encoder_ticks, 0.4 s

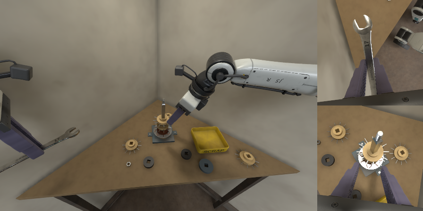R joints 100 49 -94 113 -90 68 17, 485 -123 159, 28 31 -91, 74 -67 0, 50. L joints 138 64 -120 120 114 -93 -1, 359 289 222, 0 0 -100, -80 -60 0, 17. Torso joints 326. Base. Camera 154 -12 506, 77 -11 -64, -14 -99 0
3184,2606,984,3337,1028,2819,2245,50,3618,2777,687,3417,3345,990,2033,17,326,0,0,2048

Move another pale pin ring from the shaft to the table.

3137,2510,981,3235,981,2761,2246,50,3619,2776,687,3417,3345,990,2034,0,326,0,0,2048
